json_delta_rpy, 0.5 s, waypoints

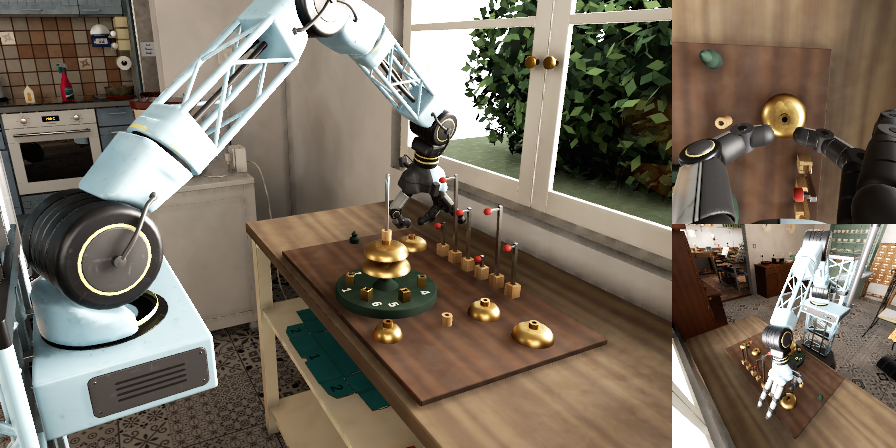R 816 310 76, 3 25 -97, 100 -9 1, 22, tips 0 -24 158, 30 122 159, 0 21 160, -30 124 157. Base. Camera 41 -703 529, 45 83 -33, 88 -48 -2

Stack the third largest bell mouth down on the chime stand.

{"arm": {"position": {"x": 4.5, "y": 8.9, "z": -31.2}, "rotation": {"roll": 0.0, "pitch": 0.0, "yaw": -0.5}, "thumb": {"thumb_x": 0.0, "thumb_y": 0.7, "thumb_z": 0.1}, "index": {"index_x": 0.0, "index_y": 3.2, "index_z": -3.1}, "middle": {"middle_x": 0.0, "middle_y": -0.1, "middle_z": 0.0}, "ring": {"ring_x": 0.0, "ring_y": 0.3, "ring_z": -0.2}}, "base": {"forward": -0.1, "left": 0.0, "turn_left": 0.0}}
